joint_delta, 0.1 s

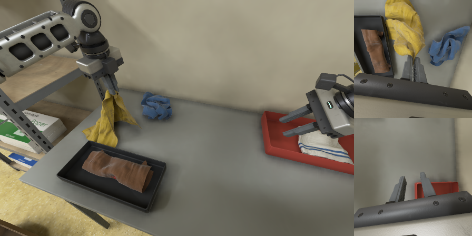R joints 102 81 -103 113 -74 60 -63, 429 -288 190, 29 44 -85, 96 -6 29, 33. L joints 87 40 -73 79 82 -99 -81, 542 237 220, 9 -2 -100, 87 -48 9, 5. Torso joints 415. Base. Head 3 43. Camera 123 4 493, 73 4 -68, 5 -100 0

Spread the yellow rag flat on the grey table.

R510500486500501495498500 L523505518511502484450502 T501 B500500500
